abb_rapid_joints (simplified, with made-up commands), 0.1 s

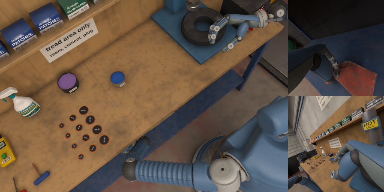R joints 149 74 45 127 -23 -22 7, 511 -140 1119, -13 86 -50, 90 31 30, 46, tips 26 39 198, 37 110 200, 8 110 200, -22 112 194. L joints 67 46 52 83 22 54 -45, 614 512 289, 2 1 -100, -71 -71 -2, 0, tips 28 -61 196, 38 -86 199, 7 -86 199, -22 -82 194. Torso joints 62. Camera 55 566 2170, 40 -19 -90, -60 -80 -9
T_ROB_R: MoveAbsJ [148.7,74.0,45.5,126.6,-23.2,-21.5,6.6], v10, fine, tool0;
T_ROB_R: g_MoveTo 45.6;
T_ROB_R: Set_thumb [26.1,38.8,198.5];
T_ROB_R: Set_index [36.5,110.5,200.2];
T_ROB_R: Set_middle [7.5,110.1,199.6];
T_ROB_R: Set_ring [-22.1,111.5,193.8];
T_ROB_L: MoveAbsJ [67.4,45.7,51.7,83.4,22.1,53.7,-44.9], v10, fine, tool0;
T_ROB_L: g_MoveTo 0.0;
T_ROB_L: Set_thumb [28.4,-61.0,195.5];
T_ROB_L: Set_index [37.7,-86.3,198.9];
T_ROB_L: Set_middle [6.6,-85.6,198.9];
T_ROB_L: Set_ring [-21.9,-81.9,194.1];
Set_torso [61.6];

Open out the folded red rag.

T_ROB_R: MoveAbsJ [148.7,74.0,45.5,126.6,-23.2,-21.5,6.7], v10, fine, tool0;
T_ROB_R: g_MoveTo 45.2;
T_ROB_R: Set_thumb [26.0,38.8,198.5];
T_ROB_R: Set_middle [7.5,110.0,199.6];
T_ROB_R: Set_ring [-22.2,111.7,193.8];
T_ROB_L: MoveAbsJ [68.9,46.6,51.4,85.0,23.0,54.2,-45.9], v80, fine, tool0;
T_ROB_L: Set_thumb [29.0,-77.3,190.2];
T_ROB_L: Set_index [36.7,-73.5,193.9];
T_ROB_L: Set_middle [7.2,-79.7,196.2];
T_ROB_L: Set_ring [-21.9,-81.8,194.1];
